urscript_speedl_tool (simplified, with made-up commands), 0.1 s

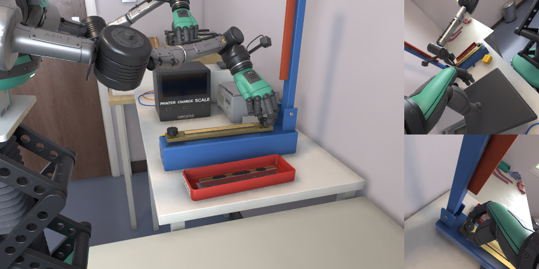R 161 309 765, 18 98 9, 42 0 -91, 22, tips 15 29 124, 26 65 126, 6 67 124, -10 42 56, -22 42 51. L -71 185 1056, 1 100 0, -25 0 97, 54, tips 15 -12 124, 24 -81 125, 6 -82 125, -10 -40 66, -22 -39 60. Base. Camera 406, -1 42 91, 100 1 0

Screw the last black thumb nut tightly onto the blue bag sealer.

right: speedl(in_tool([-0.002, -0.001, -0.006, 0.01, 0.00, -0.04]), a=5)
right: rq_move(187)
right: set_thumb([0.000, -0.013, -0.005])
right: set_index([0.000, 0.016, -0.006])
right: set_middle([0.000, 0.009, 0.000])
right: set_ring([0.000, 0.000, 0.000])
right: set_little([0.000, 0.000, 0.000])
left: speedl(in_tool([0.000, 0.000, 0.000, 0.00, 0.00, 0.00]), a=5)
left: rq_move(111)
left: set_thumb([0.000, 0.000, 0.000])
left: set_index([0.000, 0.000, 0.000])
left: set_middle([0.000, 0.000, 0.000])
left: set_ring([0.000, 0.000, 0.000])
left: set_little([0.000, 0.000, 0.000])
set_base([0.000, 0.000, 0.00])
